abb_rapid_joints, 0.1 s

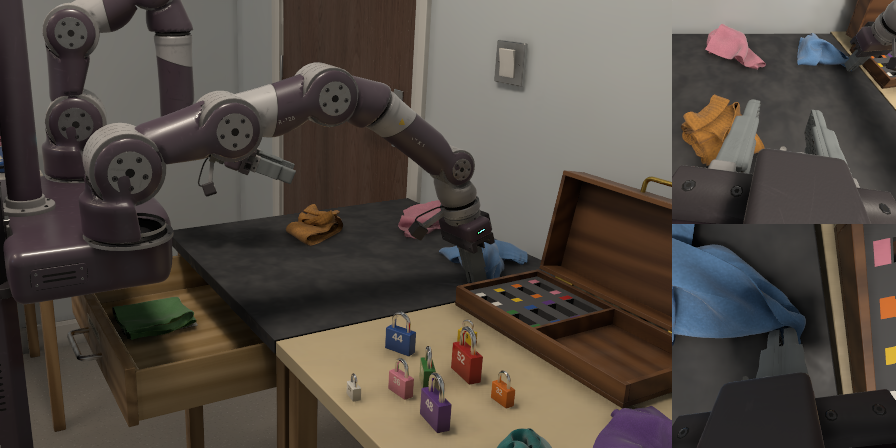R joints 5 73 -9 63 -2 36 -3, 675 -242 837, 30 -4 -95, -1 -100 4, 3. L joints -12 2 45 132 -11 -67 1, 436 73 983, 86 -35 -37, -37 -93 0, 46. Torso joints 671. Base. Camera -171 -1282 1363, 45 84 -31, 89 -46 2
T_ROB_R: MoveAbsJ [4.5,72.6,-9.5,63.0,-1.7,36.0,-3.2], vmax, fine, tool0;
T_ROB_R: g_MoveTo 2.6;
T_ROB_L: MoveAbsJ [-11.7,1.6,45.3,131.6,-10.5,-66.8,0.6], vmax, fine, tool0;
T_ROB_L: g_MoveTo 46.2;
Set_torso [671.2];
Set_base [0.0,0.0,0.0];

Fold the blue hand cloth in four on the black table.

T_ROB_R: MoveAbsJ [4.6,72.8,-9.4,63.0,-1.7,35.9,-3.3], vmax, fine, tool0;
T_ROB_R: g_MoveTo 5.3;
